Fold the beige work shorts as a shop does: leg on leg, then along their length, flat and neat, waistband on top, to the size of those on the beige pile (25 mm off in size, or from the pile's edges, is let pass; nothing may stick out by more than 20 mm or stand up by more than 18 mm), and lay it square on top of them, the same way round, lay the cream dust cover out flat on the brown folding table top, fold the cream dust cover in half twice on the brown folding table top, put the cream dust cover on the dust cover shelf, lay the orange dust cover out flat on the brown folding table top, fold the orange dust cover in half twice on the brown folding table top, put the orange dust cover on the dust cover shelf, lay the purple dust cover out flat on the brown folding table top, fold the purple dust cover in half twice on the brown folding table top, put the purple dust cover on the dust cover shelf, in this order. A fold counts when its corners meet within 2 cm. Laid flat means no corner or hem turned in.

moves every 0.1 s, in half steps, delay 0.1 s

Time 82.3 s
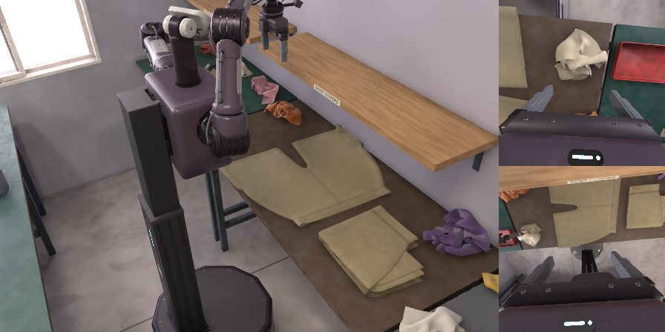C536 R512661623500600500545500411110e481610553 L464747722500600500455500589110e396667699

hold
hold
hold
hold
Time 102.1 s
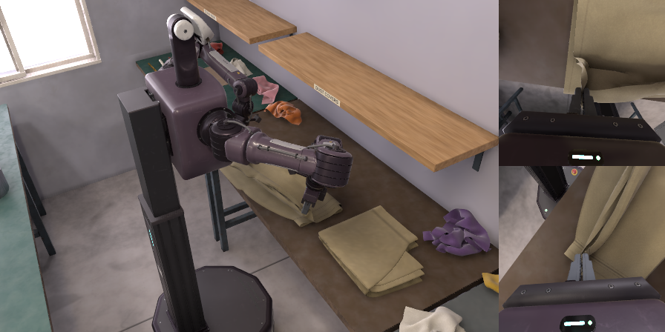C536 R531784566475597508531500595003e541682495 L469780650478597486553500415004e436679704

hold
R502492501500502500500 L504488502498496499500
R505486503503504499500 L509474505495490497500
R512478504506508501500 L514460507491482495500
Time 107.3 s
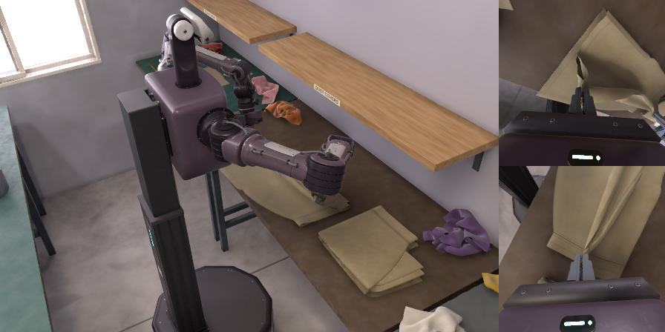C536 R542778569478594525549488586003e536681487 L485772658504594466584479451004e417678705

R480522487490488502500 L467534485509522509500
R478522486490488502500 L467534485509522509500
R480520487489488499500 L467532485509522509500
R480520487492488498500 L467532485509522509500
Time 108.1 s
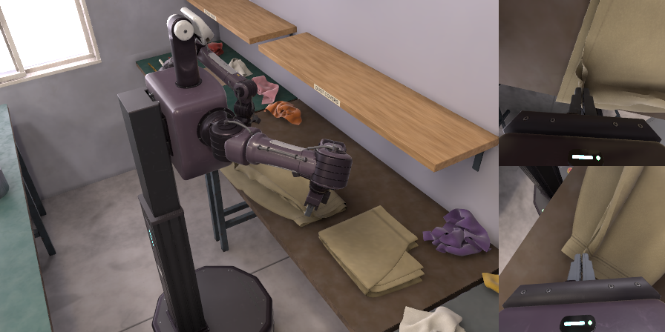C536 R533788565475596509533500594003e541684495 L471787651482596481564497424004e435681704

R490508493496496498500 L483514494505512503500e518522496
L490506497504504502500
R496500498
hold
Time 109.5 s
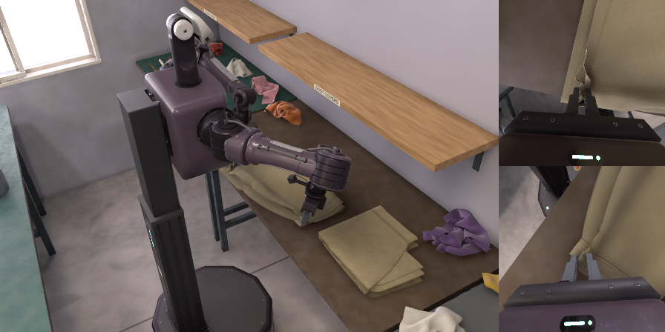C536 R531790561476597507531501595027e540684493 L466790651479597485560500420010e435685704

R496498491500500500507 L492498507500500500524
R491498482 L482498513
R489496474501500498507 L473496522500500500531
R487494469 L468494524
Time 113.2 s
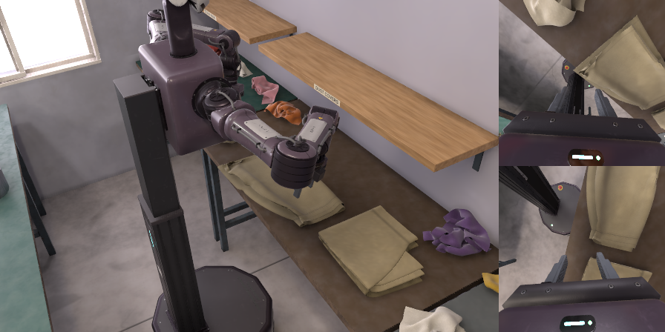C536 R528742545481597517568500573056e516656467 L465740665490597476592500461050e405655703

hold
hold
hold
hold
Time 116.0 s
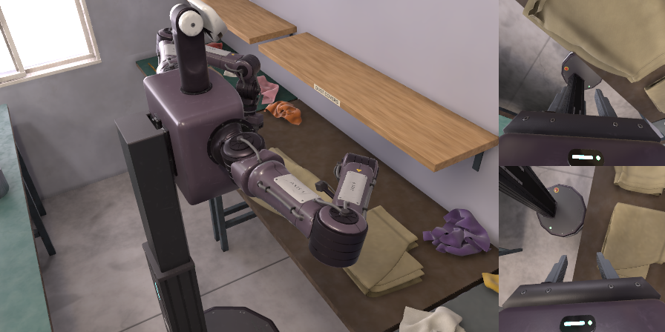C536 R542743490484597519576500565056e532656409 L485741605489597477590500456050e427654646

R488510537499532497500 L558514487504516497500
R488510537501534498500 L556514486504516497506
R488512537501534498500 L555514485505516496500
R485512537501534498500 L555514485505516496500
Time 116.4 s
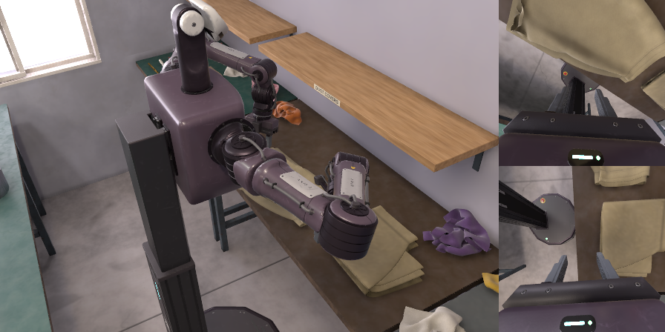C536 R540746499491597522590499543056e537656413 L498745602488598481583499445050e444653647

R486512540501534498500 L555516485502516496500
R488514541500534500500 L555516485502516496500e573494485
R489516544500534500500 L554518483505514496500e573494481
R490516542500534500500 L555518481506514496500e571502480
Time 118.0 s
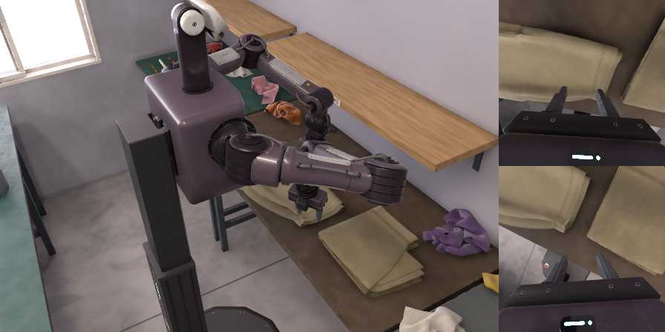C536 R532760537510597524582506443056e563666461 L541761587491600501555506417056e493657623

R494516538503534504500e502522548 L532514481506508496500
R493516539503534504500e499524551 L534516482506508496500
R493520544503534504500e497526550 L535520480508510497500
R492526546502534505500 L538526479508510497500
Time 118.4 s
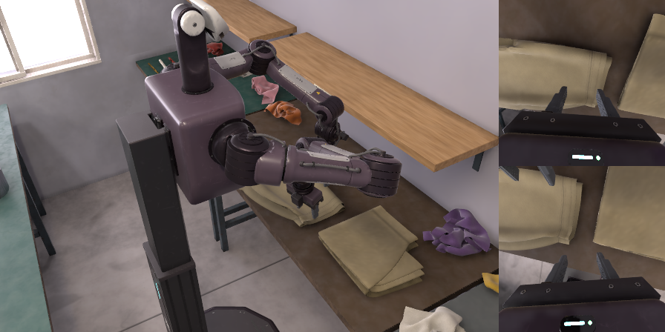C536 R532765546513597523564510424056e563672472 L549765582493600507549509413056e501660614

R496536552503530504500 L544536475505508498500
R496550556504526502500e480554548 L547550474505506498500
R497564550502516501500e470576527 L542564479
R501570538e468574510 L532572485
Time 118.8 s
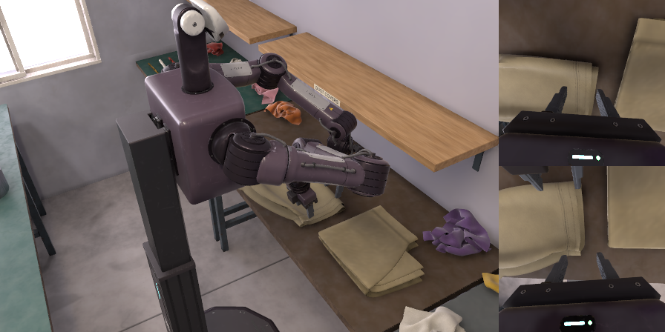C536 R531776557515597521548512413056e558684482 L560776577494599511545512412056e508668599

R501558521e478544507 L521558490501502498500
R499538511 L509538496
R500518504500500500500 L501516498
L497504501
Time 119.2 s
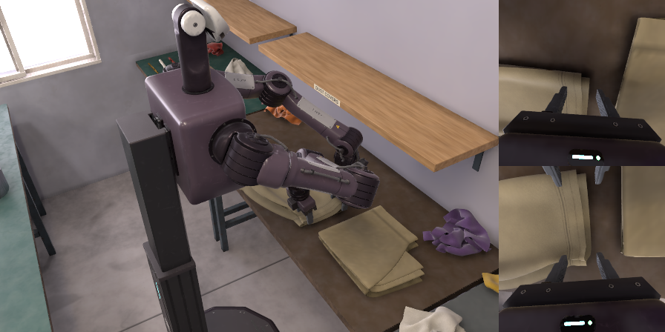C536 R532785561514597521547512413056e555691484 L563786576494599511545513411056e509675590

hold
hold
R498504499 L496502500
R497510501 L495508502
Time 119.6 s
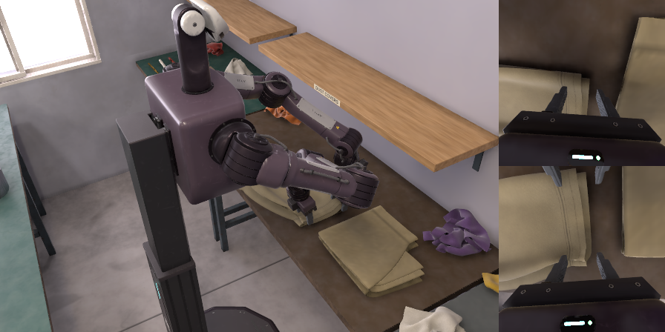C536 R532786561514597521547512413056e555691484 L563786576494599511545512411056e509676590

R497516501 L494516504
R497520501 L495520504
R497522501 L496520503
R497520501 L496518503
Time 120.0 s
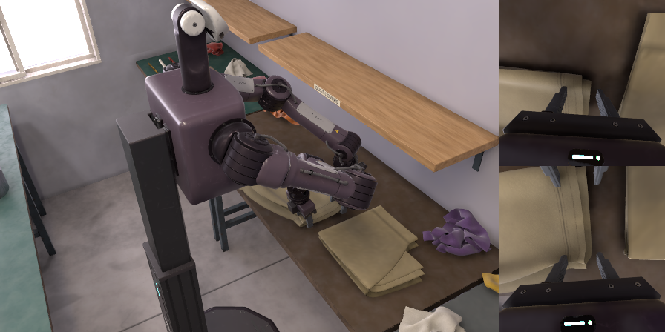C536 R531790561514597521547512413056e554693484 L563791577494599511545512411056e508679588

R497514501 L495514502
R497508501 L496508500
R498504499 L497504501
hold
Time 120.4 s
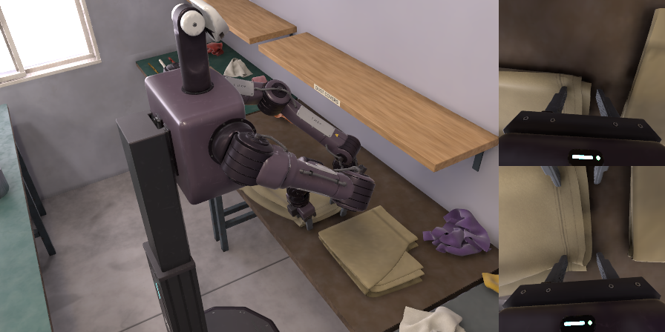C536 R531793561514597521547512413056e553694485 L563793577494599511545513411056e508681587

L496498500
hold
hold
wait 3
L495498502
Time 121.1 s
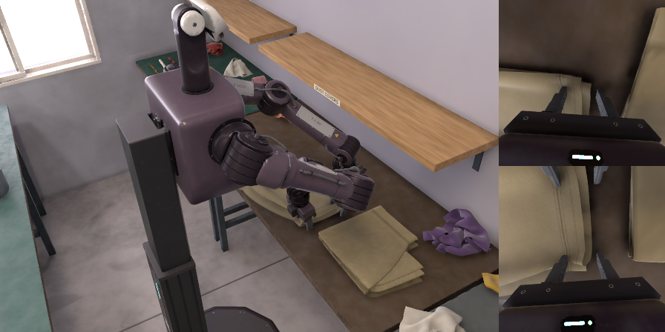C536 R531793561514597521547512413056e553694484 L563793577494599511545512411056e508681587

hold
hold
hold
R498502499 L497500501
R498504499500500500494 L498502499500500500494
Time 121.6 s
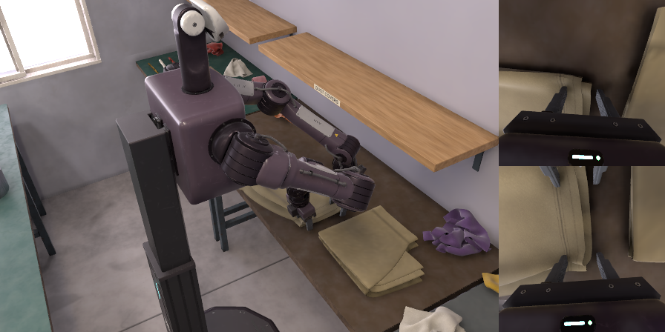C536 R531793561514597521547512413056e553694484 L562793577494599511545512411056e508681587

hold
hold
R498502499500500500504 L496502498500500500505
R497502501
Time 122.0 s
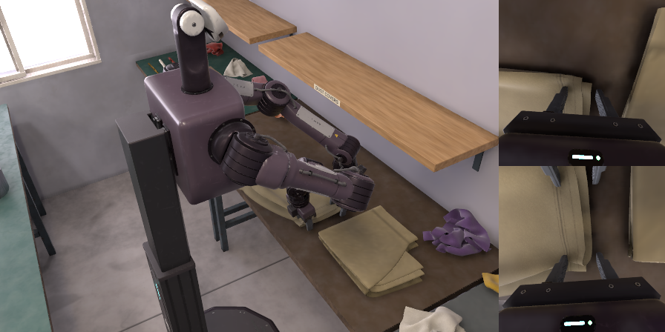C536 R531793561514597521547512413050e553694484 L562793577494599511545513411050e508681586

hold
R498502499500500500495 L496502500500500500495
R497502501 L495502502
R495502504500500500489 L494502504500500500489
R495502506 L493502505
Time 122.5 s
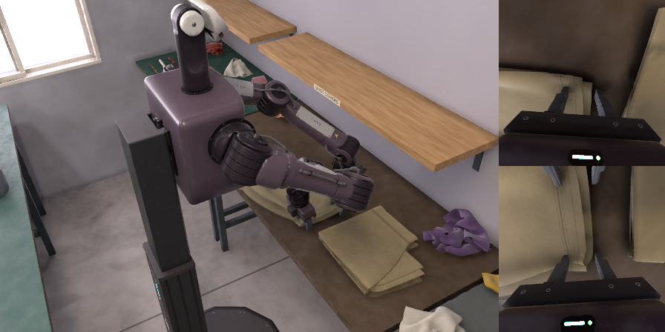C536 R531793561514597521547512413042e553694485 L562793577495599511545512411051e508681587

R496502507500500500492 L491502509500500500483
R494502508 L491502509
R495500506500500500495 L493500505500500500492
R494500508 L492500507
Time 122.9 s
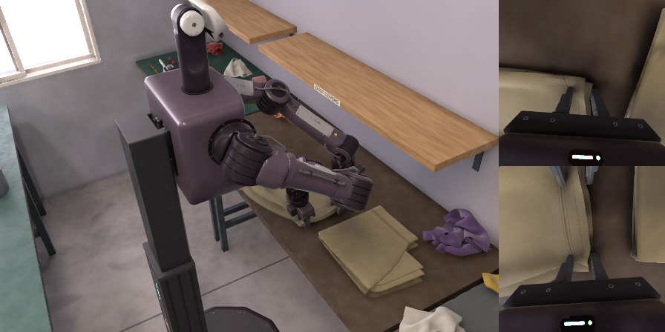C536 R531793563514597521547512413027e552695486 L562794579494599511545513411028e507681589

R495500506500500500494 L494502504500500500495
R495500506 L493502505
R494500508500500500493e498496513 L494502504498500499494e495512504
R494500508 L493502505
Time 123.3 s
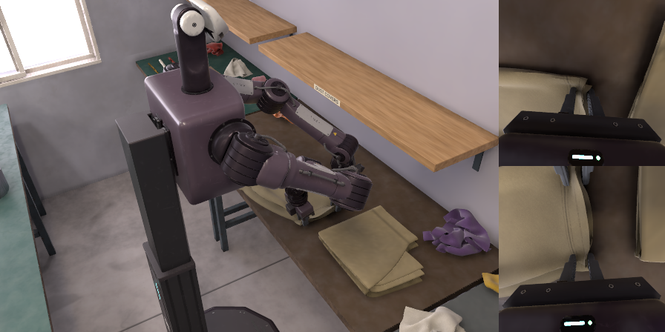C536 R530793564514597521547512413017e552695487 L561793580494599512545513412017e507681590

R494502508500500500494 L493502505498500499494
R494502508 L492502507
R492502507500500500495 L495504506500500500496
R492502507 L494504508
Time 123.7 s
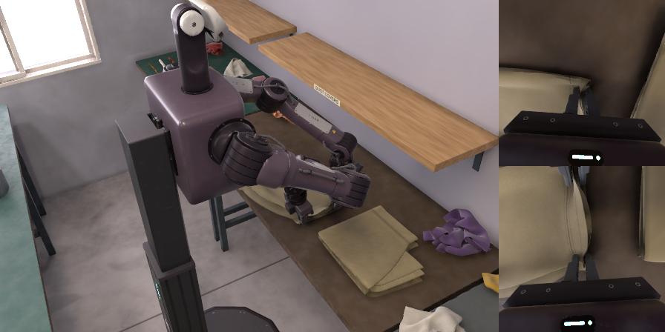C536 R530793565515597521547512413008e551695489 L560793581495599511545512411009e506681592

R492506507 L494504508
R493504510 L493504510
R492504512 L492504512
hold
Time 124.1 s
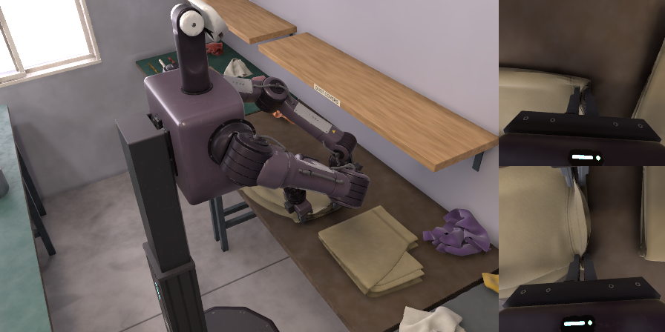C536 R529793566515597521547512413006e551695490 L560793582495599511545513411008e506681593

hold
hold
L496502507
R495498504 L494496508
R493490505e498506495 L494490508
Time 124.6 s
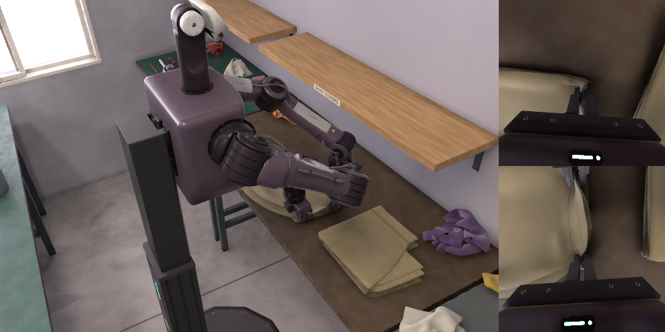C536 R529793566515597521547512413006e551695490 L560793582495599511545512411008e506680594

R492480507500500500490e496512491 L496480507
R493474505e497506496 L495472506498498499500
R494470504496500498500e495500509 L493468505496500500500
R493470505493502496500e489506517 L494466504492500498500
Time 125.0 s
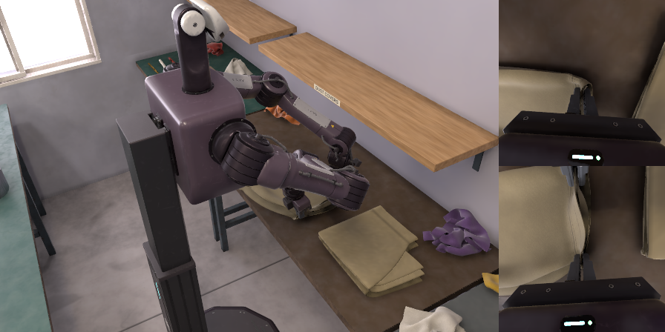C536 R528788567515597521547511413004e550697489 L559789584495599510545512412007e505676599

R491472504489502495500e481516524 L494470504487500498500
R491474504488504494500 L493472505486500497500
R492480503489504495500 L492478503488500496500
R495486502493502496500 L495484502492500498500
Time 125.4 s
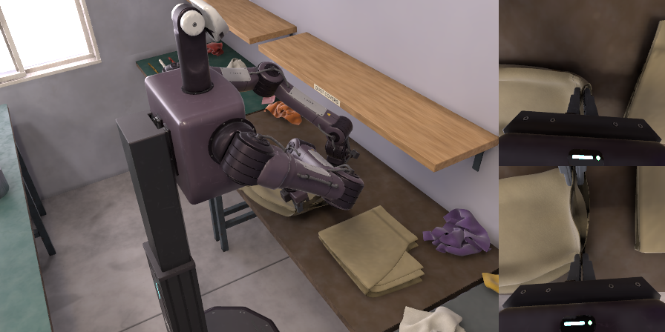C536 R527782569519597513546503411004e546699495 L558782585496600501545503411007e502672609

hold
hold
hold
hold
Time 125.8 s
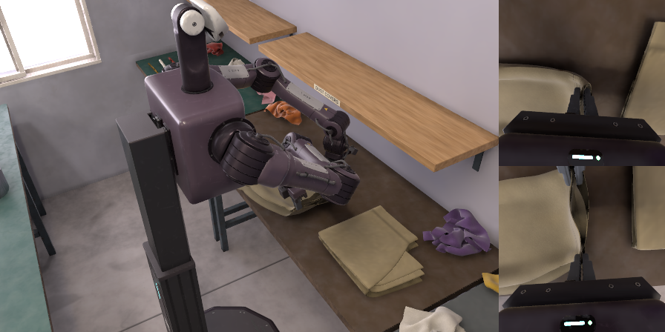C536 R527781569520597511545500411004e546698497 L558781585497600499545500411007e501672609

hold
hold
R498490495498492499500 L496488503498492499500
R503480490498484499500 L492478507499484497500
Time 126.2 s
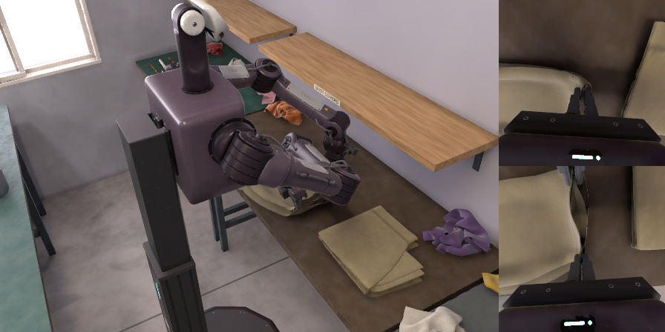C536 R527781569520597511546500411004e546698497 L557781585497600499546500411007e501672610

R505468487498476499500 L488466514499476497500
R506460485496470498500 L484458514499470497500
R507456486496468498500e529460492 L483454516499466497500
R507454486496466498500e533444497 L480454517497466496500
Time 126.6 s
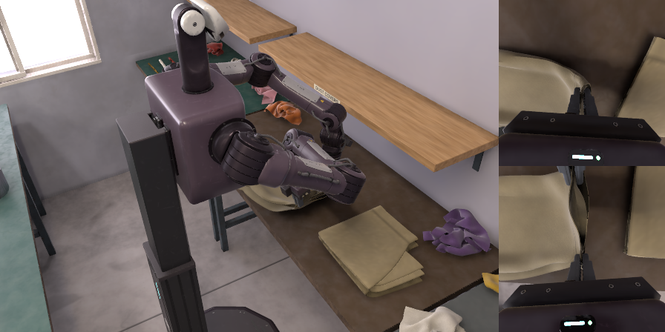C536 R528774566519597513562498422004e551692494 L555773588499600497563498422007e496668619

R510454485495466497500e531442496 L483452516497468496500
R510454485496468495500e527442496 L483452516497468496500
R512454486496468495500e527436496 L482454513496466495500
R513456488496466495500e521438498 L482454513496466495500
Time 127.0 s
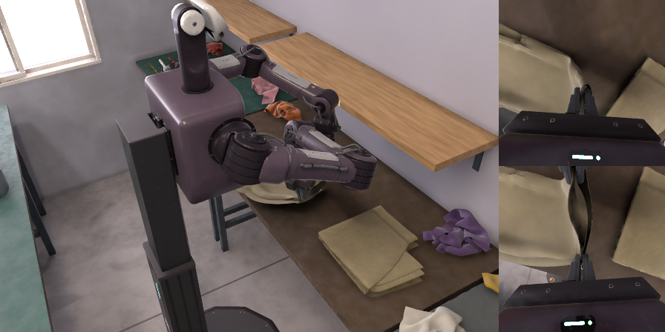C536 R530764564518597516580495440004e558679493 L551763592503600495580495441007e488664628

R515454492496466495500e521434495 L482454513496468495500
R518452491496468494500e516432495 L480456512494468495500
R519452494497468492500e512432495 L480454512494468495500
R520450497496468491500e511430497 L481450511494468495500
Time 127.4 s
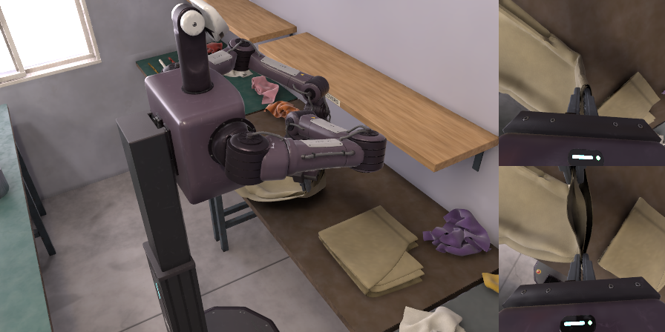C536 R534754562518597518592489463004e561664492 L547753595509599492592489463007e478662635

R519446498496468491500e504420502 L484446510492470494500
R515444501497470489500e500430500 L482446509493470492500
R516442504497470487500e499446493 L482442509494470490500
R516442504499470488500e497458492 L483442507495472488500
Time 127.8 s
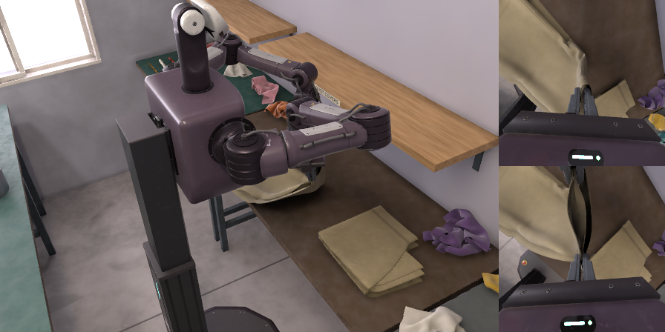C536 R539742563521596520597481486004e562649491 L544741598517598490597482487007e468658641

R516440504499472488500e497462489 L484442505497472487500
R520440506498474486500e493446492 L484442505498472486500
R517442506499474484500e488436494 L484442505498474486500
R516440508502476483500e488444489 L486440506498476486500
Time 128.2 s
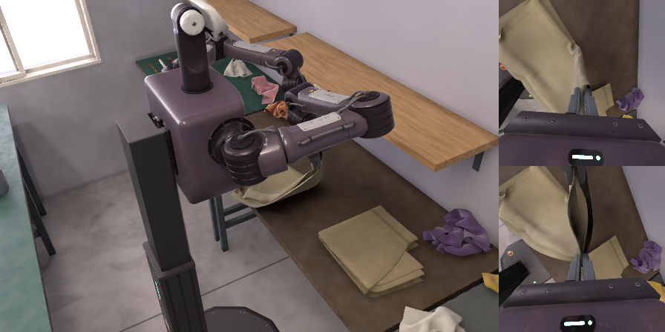C536 R543729565526593525596472507004e560637489 L540729600529595493595471508007e457655644

R516442508502478483500 L487442504500480487500
R517442506501480485500 L491442504501482485500
R517442506503484486500 L494444504501486485500
R517442506504486484500 L496442503502488483500
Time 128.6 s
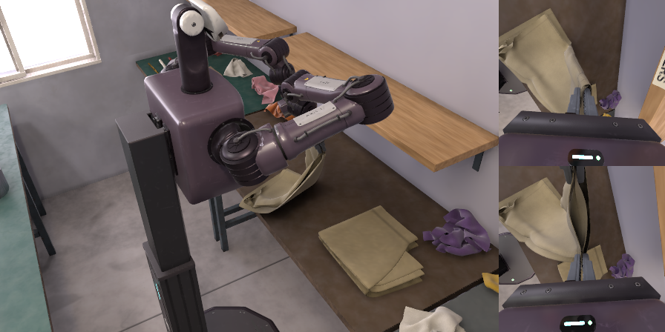C536 R546717567532590531589460522004e558629485 L538716601541591498589460523007e450652646

R515442506504488484500 L498440504504490484500e476480503
R512440506506492485500 L498440504503492486500
R512440506506492485500 L496440503503494486500
R514440507504492484500e480458487 L498440504504494484500
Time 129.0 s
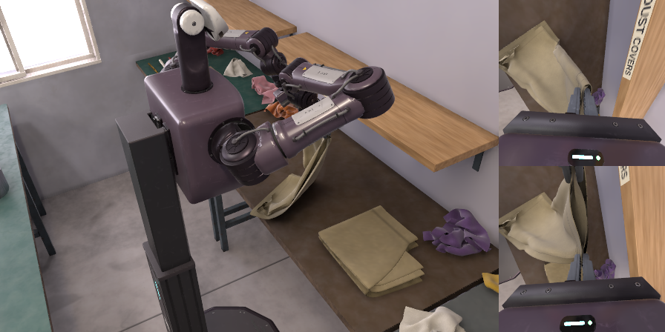C536 R550704570539584537582450528004e556623482 L538703603552585502582450528007e444649646

R513440505503492486500e471446487 L500440504504494484500
R511440505503492486500e478458486 L502440505503492486500
R512440506506494485500e484474487 L503440504506494485500
R513442505506496485500e487480486 L504440505506494485500e490478497
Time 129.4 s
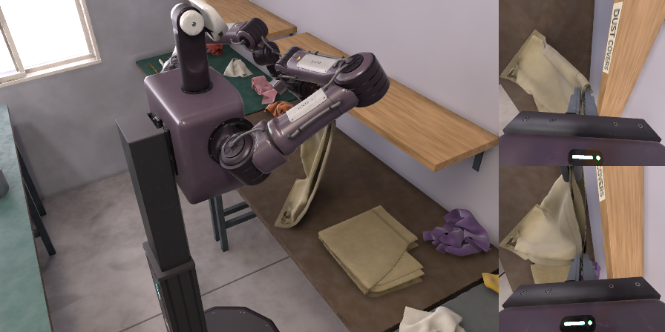C536 R553691572546578542574440531004e551614479 L538690604561579507574440530007e441646646

R513442505506494485500e488480487 L509438505505494487500e491470495
R513440505506496485500 L509438505505494487500e494468495
R513440505506496485500 L509440505506494485500e495470493
R511442505506496485500 L509442505506496485500e496478494
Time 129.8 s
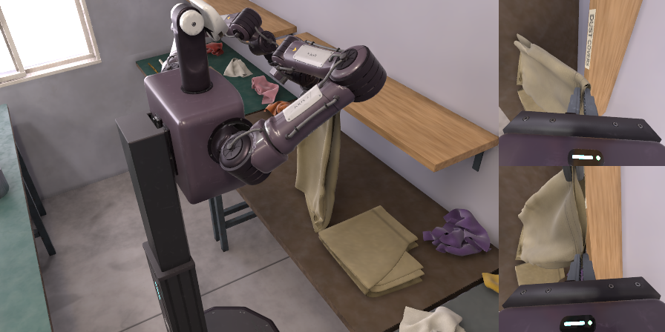C536 R556678574552571547565431531004e548609476 L540677606569571513565431531007e439639645

R507454504505498489500 L507454504505498491500
R504472500504500493500 L504472502503498495500
R504486497 L501486498
L500494496
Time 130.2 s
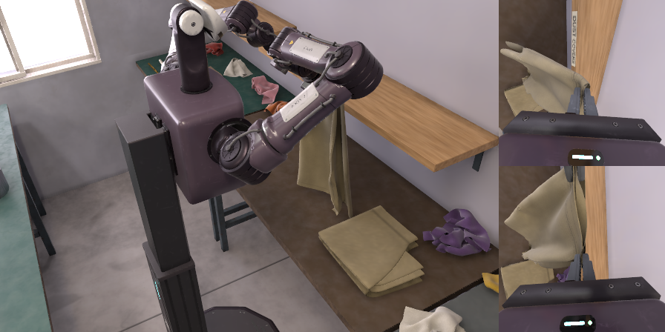C536 R557670575556566550560426530004e547607475 L542669607573566516560426531007e439637644

hold
hold
hold
B499501500
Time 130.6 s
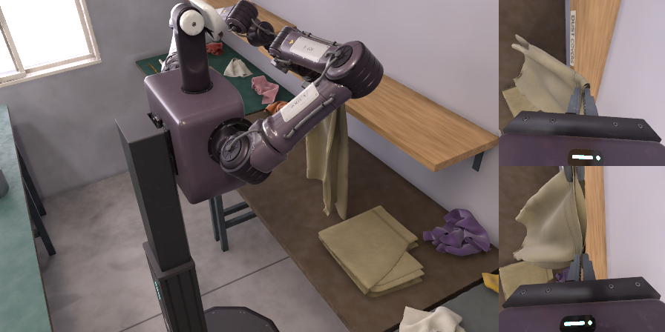C536 R558670575556566550560426530004e547607475 L542669607573566516560426530007e439637644

R497498496 B497507500
B492515500
B486524500
B481533500
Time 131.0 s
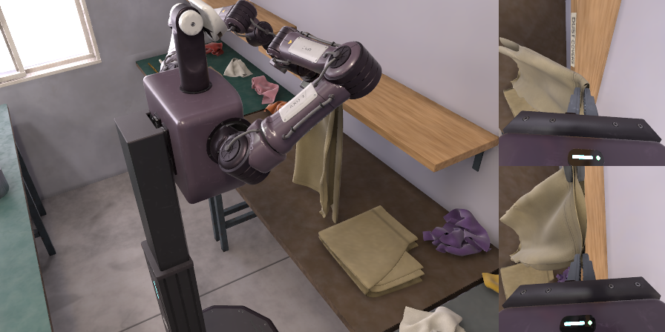C536 R555670577556566550560426530004e541607478 L539669608573566516560426530007e433637648

L486496506 B478541500
R489496503499500497500 B475547500
B472551500
B470554500
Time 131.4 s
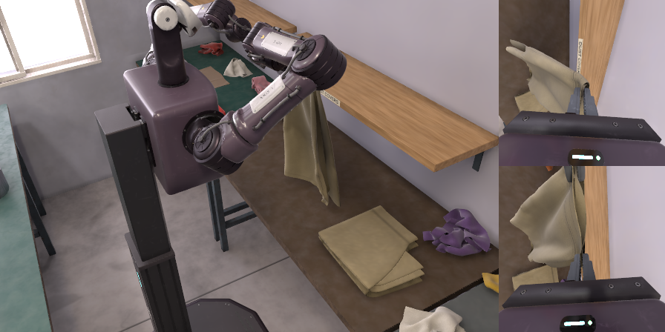C536 R535669590556566550560426530004e522607492 L520669622574566516560426530007e414637661

B469555500
B470555500
B470553500
B472550500
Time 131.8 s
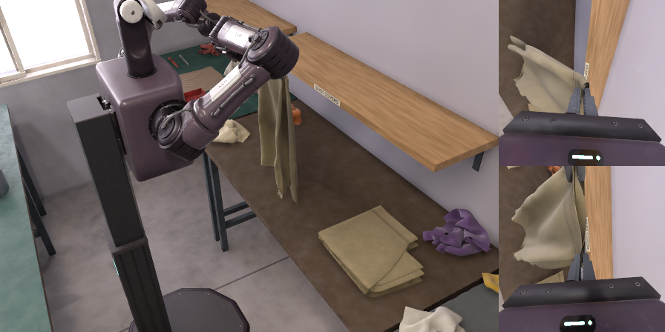C536 R512669606556566550560426530004e498607507 L496669637574566516560426530007e391637677

B475545500
B479539500
B483531500
B487522500
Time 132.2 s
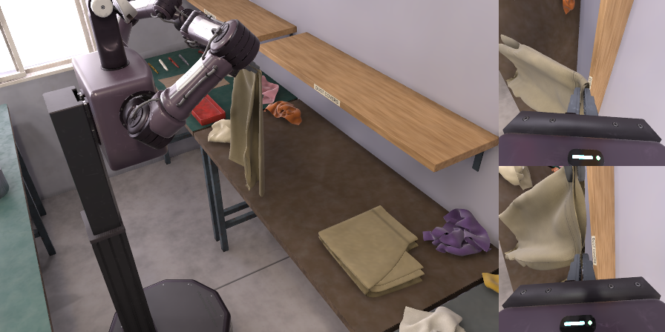C536 R495669617557566550560426530004e485607516 L479669649574566515560426531007e378637686

B492514500
hold
hold
hold
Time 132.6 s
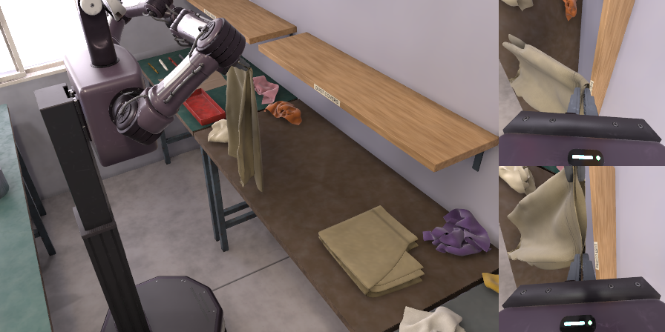C536 R489669621556566550560426530004e479607520 L473669653574566516560426530007e372637690

R499498497
hold
hold
hold
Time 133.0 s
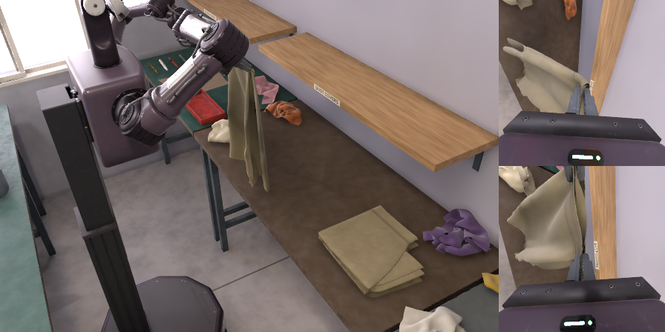C536 R490670621556566550560426530004e478607521 L474669653573566516560426530007e371637690

hold
hold
hold
hold
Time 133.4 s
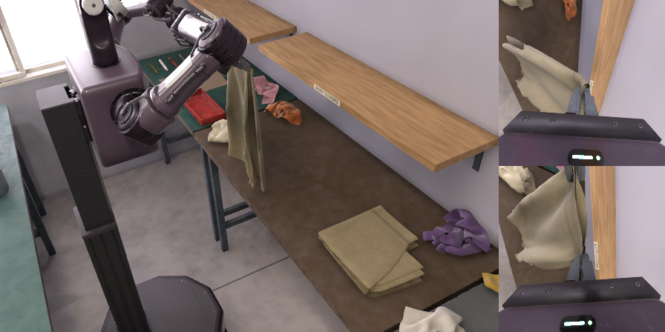C536 R489669621556566550560426530004e478607521 L474669653573566516560426530007e371637691

R496498498
hold
R497498496
hold
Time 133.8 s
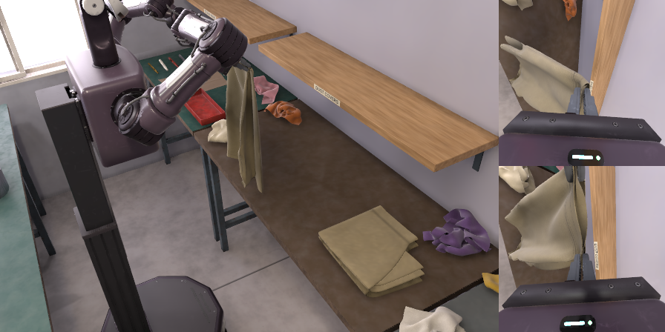C536 R489670622556566550560426530004e478607521 L474669653573566516560426530007e371637691

hold
hold
hold
hold
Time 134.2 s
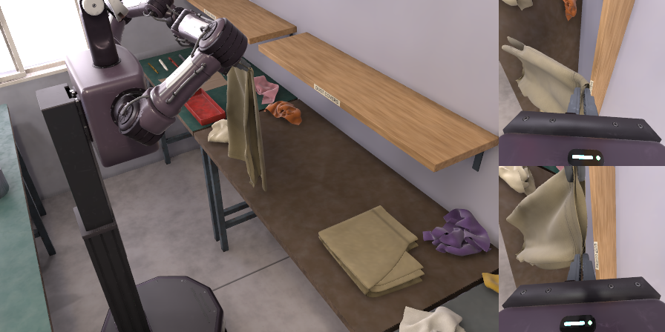C536 R489670621556566550560426530004e478607521 L474669653573566516560426530007e371637691

hold
hold
hold
hold
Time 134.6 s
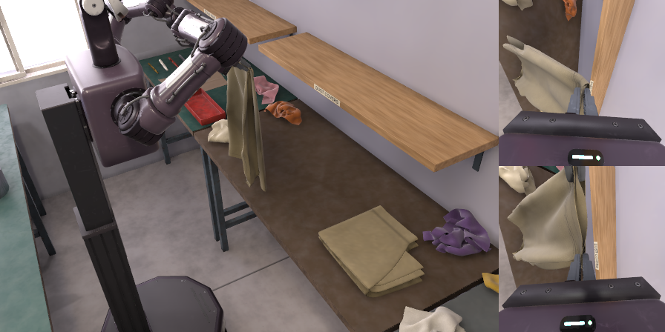C536 R489670622556566550560426530004e478607521 L474669653573566516560426530007e371637691

hold
hold
hold
hold
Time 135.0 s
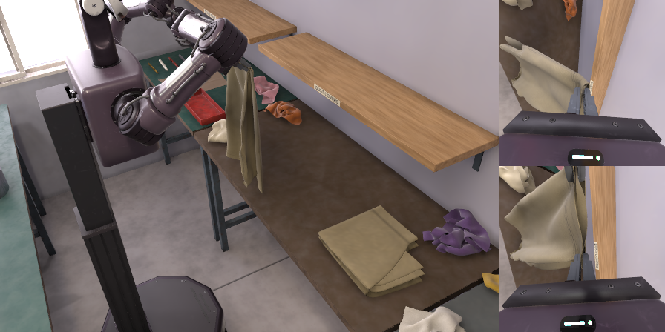C536 R489670621556566550560426530004e478607521 L474669653573566516560426530007e371637690

hold
hold
hold
hold
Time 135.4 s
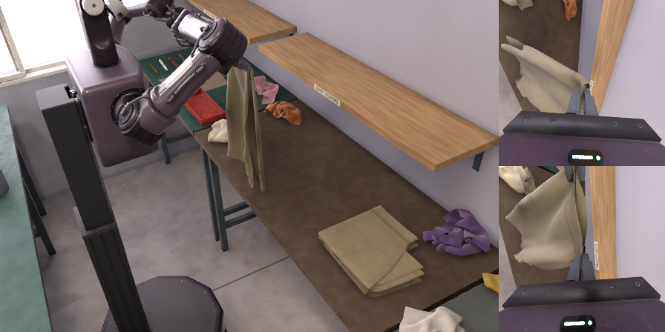C536 R489670621556566550560426530004e478607521 L474669653573566516560426530007e371637691

hold
hold
hold
hold
